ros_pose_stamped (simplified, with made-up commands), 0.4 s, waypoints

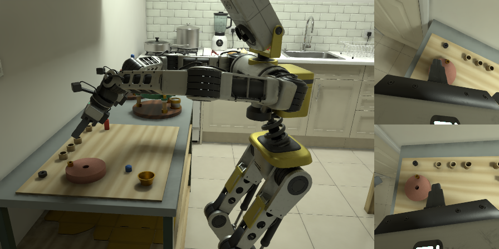R 624 -62 183, 62 0 -79, -1 -100 -1, 0. L 682 103 181, 63 -3 -78, -4 -100 0, 0. Base. Camera 526 1049 575, -19 -91 -37, -98 19 2
right_pose: {position: {x: 0.6237, y: -0.0617, z: 0.1832}, orientation: {x: -0.945, y: 0.003, z: -0.326, w: 0.002}}
right_gripper: {position: 0.0000}
left_pose: {position: {x: 0.6818, y: 0.1034, z: 0.1814}, orientation: {x: 0.943, y: -0.021, z: 0.332, w: 0.007}}
left_gripper: {position: 0.0000}
base: {forward: 0.0000, left: 0.0000, turn_left: 0.000}

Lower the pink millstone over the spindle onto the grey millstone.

right_pose: {position: {x: 0.6703, y: -0.0324, z: 0.0917}, orientation: {x: -0.934, y: -0.003, z: -0.358, w: 0.002}}
right_gripper: {position: 0.0004}
left_pose: {position: {x: 0.6693, y: 0.1373, z: 0.0922}, orientation: {x: 0.933, y: 0.004, z: 0.360, w: -0.001}}
left_gripper: {position: 0.0003}
